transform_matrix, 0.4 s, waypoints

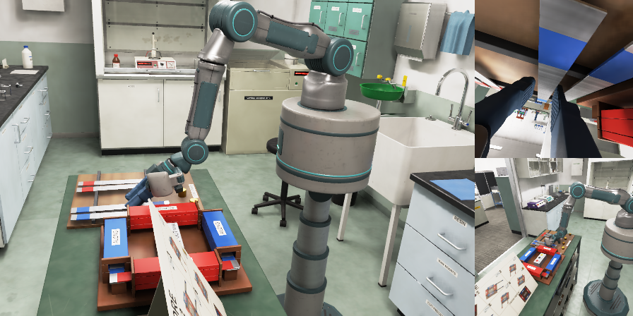R 581 413 914, 68 30 -67, -40 92 0, 34. Base. Camera 172 1477 1492, 9 -93 -35, -99 -12 6
matrix: -0.617 -0.398 0.679 0.581 -0.266 0.917 0.295 0.413 -0.741 0.001 -0.672 0.914; gripper: 0.034
base: 0.000 0.000 0.000

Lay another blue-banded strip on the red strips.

matrix: -0.617 -0.397 0.680 0.581 -0.266 0.918 0.295 0.414 -0.741 0.001 -0.672 0.908; gripper: 0.000
